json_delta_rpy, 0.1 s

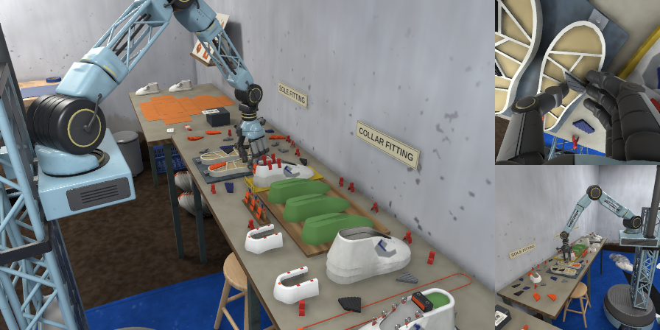R 695 281 56, 0 0 -100, 37 -93 0, 32, tips 0 -28 176, 30 24 178, 0 27 178, -30 24 178. Base. Camera 66 -983 717, 39 81 -44, 89 -45 -3

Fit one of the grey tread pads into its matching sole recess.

{"arm": {"thumb": {"thumb_x": 0.0, "thumb_y": -2.1, "thumb_z": 0.1}, "middle": {"middle_x": 0.0, "middle_y": 2.0, "middle_z": 0.0}}}
